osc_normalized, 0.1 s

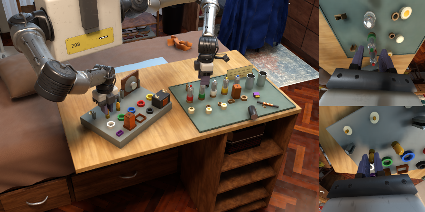R 244 -24 871, 0 0 -100, -12 99 0, 14. L 316 433 901, 0 0 -100, 89 -46 0, 40. Base. Camera 1344 -492 1829, -65 43 -62, 54 84 1

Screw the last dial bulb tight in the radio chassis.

[0.000, 0.000, -0.002, -0.006, -0.007, -0.295, 0.99, 0.000, 0.000, 0.000, 0.000, 0.000, 0.000, 0.14, 0.000, 0.000, 0.000]
